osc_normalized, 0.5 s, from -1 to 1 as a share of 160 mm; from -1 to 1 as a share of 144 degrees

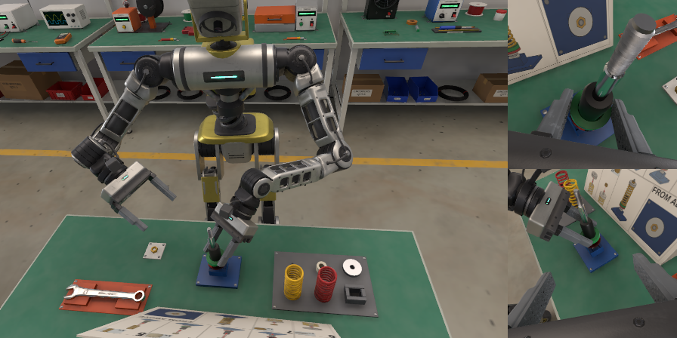R 451 -159 186, 37 71 -60, 89 -46 0, 95. L 514 -22 85, 51 -52 -68, -72 -70 0, 47. Base. Camera 917 106 740, -74 -3 -67, 0 100 -5

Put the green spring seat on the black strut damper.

[0.000, 0.000, 0.000, 0.000, 0.000, 0.000, -0.73, 0.002, 0.001, -0.064, 0.000, 0.000, 0.000, 0.33, 0.000, 0.000, 0.000]
